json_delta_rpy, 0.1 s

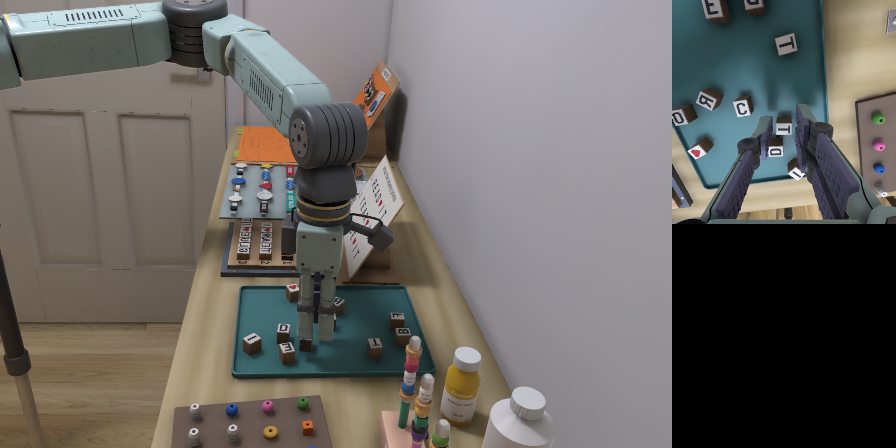R 762 34 52, 0 0 -100, 22 -97 0, 24. Base. Camera 942 -554 493, -24 86 -44, 95 30 6

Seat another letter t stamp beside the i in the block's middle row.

{"arm": {"position": {"x": 0.1, "y": 0.0, "z": -6.0}}}
